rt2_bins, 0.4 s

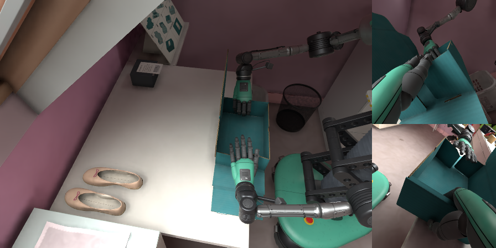R 478 -129 725, -15 4 -99, -2 100 4, 7, tips 15 44 123, 21 65 125, 4 66 125, -12 67 121, -28 65 109. L 473 145 720, -1 -62 -78, -14 78 -61, 28, tips 51 -105 74, 27 -143 97, 4 -153 102, -18 -145 98, -39 -123 85. Base. Camera 595 624 1539, 13 -61 -78, -98 -18 -2

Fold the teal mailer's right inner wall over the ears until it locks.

0 128 128 121 128 128 128 255 128 130 127 128 128 128 128 128 128 128 128 128 128 128 128 128 128 128 128 128 128 180 128 128 128 128 128 128 128 128 128 128 128 128 128 128 128 128 128 128
